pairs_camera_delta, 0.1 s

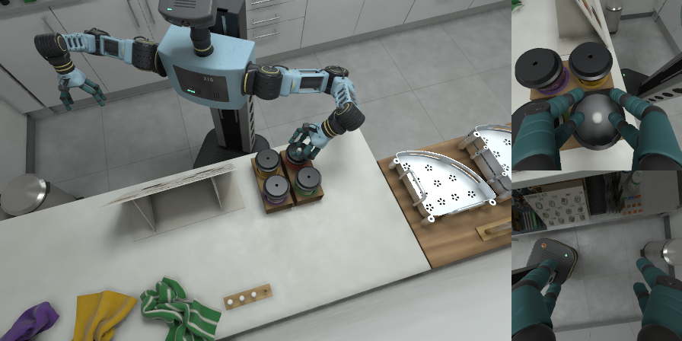R -630 -254 1117, 6 64 76, -99 14 -4, 103, tips 19 -60 131, 19 60 132, -19 60 131, -19 -60 131. L 145 -77 1055, -63 39 68, -11 -90 42, 34, tips 19 25 131, 19 -25 131, -19 -25 131, -19 25 131. Base. Camera 1087, -2 -41 -91

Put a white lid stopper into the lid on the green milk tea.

R: position x=+0 y=+0 z=+0 grip=+1 thumb thumb_x=+0 thumb_y=+0 thumb_z=+0 index index_x=+0 index_y=+0 index_z=+0 middle middle_x=+0 middle_y=+0 middle_z=+0 ring ring_x=+0 ring_y=+0 ring_z=+0 | L: position x=+0 y=-3 z=-8 grip=+1 thumb thumb_x=+0 thumb_y=+0 thumb_z=+0 index index_x=+0 index_y=+0 index_z=+0 middle middle_x=+0 middle_y=+1 middle_z=+0 ring ring_x=+0 ring_y=+0 ring_z=+0 | base forward=+0 left=+0 turn_left=+0.0
